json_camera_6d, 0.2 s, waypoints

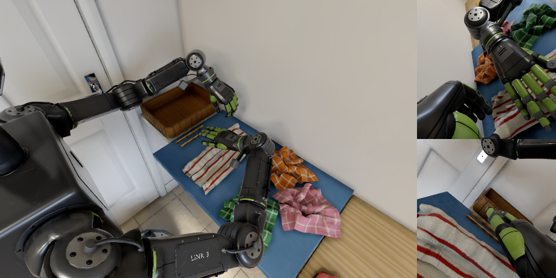R 37 51 821, -23 48 85, -71 -68 19, 28, tips 56 104 74, 27 143 97, 4 150 106, -18 145 98, -39 121 88. L 58 -106 818, 14 58 80, -78 -43 45, 30, tips 15 -25 124, 21 -69 125, 4 -70 125, -12 -70 122, -28 -71 109. Base. Camera 669, -4 -69 -72
{"right": {"position": [0.037, 0.051, 0.821], "rotation": [-0.667, 0.554, -0.498, -0.708, -0.681, 0.189], "gripper": 0.028, "thumb": [0.056, 0.104, 0.074], "index": [0.027, 0.143, 0.097], "middle": [0.004, 0.150, 0.106], "ring": [-0.018, 0.145, 0.098], "little": [-0.039, 0.121, 0.088]}, "left": {"position": [0.058, -0.106, 0.818], "rotation": [-0.604, 0.694, -0.391, -0.784, -0.428, 0.450], "gripper": 0.030, "thumb": [0.015, -0.025, 0.124], "index": [0.021, -0.069, 0.125], "middle": [0.004, -0.070, 0.125], "ring": [-0.012, -0.070, 0.122], "little": [-0.028, -0.071, 0.109]}, "base": [0.000, 0.000, 0.000]}

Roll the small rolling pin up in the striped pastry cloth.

{"right": {"position": [0.033, 0.049, 0.847], "rotation": [-0.666, 0.560, -0.493, -0.706, -0.686, 0.175], "gripper": 0.028, "thumb": [0.056, 0.104, 0.074], "index": [0.027, 0.143, 0.097], "middle": [0.004, 0.154, 0.102], "ring": [-0.018, 0.145, 0.098], "little": [-0.040, 0.123, 0.085]}, "left": {"position": [0.058, -0.106, 0.818], "rotation": [-0.604, 0.694, -0.391, -0.784, -0.429, 0.450], "gripper": 0.030, "thumb": [0.015, -0.025, 0.124], "index": [0.021, -0.070, 0.125], "middle": [0.004, -0.070, 0.125], "ring": [-0.012, -0.070, 0.122], "little": [-0.028, -0.072, 0.109]}, "base": [0.000, 0.000, 0.000]}
